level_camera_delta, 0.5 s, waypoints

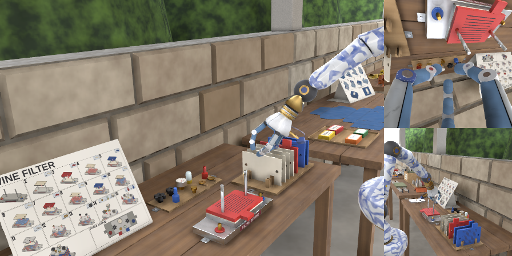R 207 435 1188, -60 80 2, -70 -52 -50, 26, tips 0 -21 146, 18 10 146, -18 11 146. Base. Camera 630, -1 28 96, 100 5 0

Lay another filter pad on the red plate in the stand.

R527502606510467439499t500500501i500500500m500500500 B500500500
